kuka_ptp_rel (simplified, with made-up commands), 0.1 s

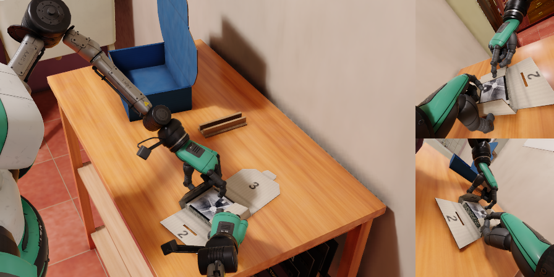R joints 83 38 -97 103 63 -19 14, 497 64 5, 17 34 -93, 42 83 38, 0, tips 33 78 94, 28 108 122, 5 40 64, -10 38 59, -22 37 54. L joints -35 128 14 116 -4 2 107, 498 199 28, 14 -13 -98, -72 66 -19, 40, tips 15 -10 117, 15 -85 118, 6 -44 74, -10 -40 66, -22 -39 60. Torso joints 234. Camera 238 -678 924, 22 75 -62, 96 -28 0

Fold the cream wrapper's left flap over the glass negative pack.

L: GRIP(38.6)
